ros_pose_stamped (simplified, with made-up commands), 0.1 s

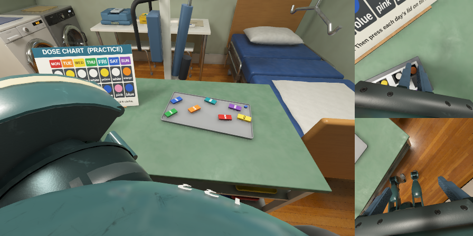R 375 -180 345, 0 0 -100, 0 -100 0, 110. L 94 637 46, 43 0 -90, -1 -100 -1, 15. Base. Head 45 47. Camera 86 56 499, 48 48 -73, 71 -71 0
right_pose: {position: {x: 0.3752, y: -0.1803, z: 0.3453}, orientation: {x: -1.000, y: 0.000, z: 0.000, w: 0.000}}
right_gripper: {position: 0.1100}
left_pose: {position: {x: 0.0943, y: 0.6373, z: 0.0461}, orientation: {x: -0.976, y: 0.007, z: -0.219, w: 0.002}}
left_gripper: {position: 0.0148}
base: {forward: 0.0000, left: 0.0000, turn_left: 0.000}
head: {pan: 0.783, tilt: 0.818}

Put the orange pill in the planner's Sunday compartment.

right_pose: {position: {x: 0.3750, y: -0.1800, z: 0.3453}, orientation: {x: -1.000, y: 0.000, z: 0.000, w: 0.000}}
left_pose: {position: {x: 0.0933, y: 0.6382, z: 0.0429}, orientation: {x: -0.976, y: 0.007, z: -0.220, w: 0.000}}
left_gripper: {position: 0.0100}
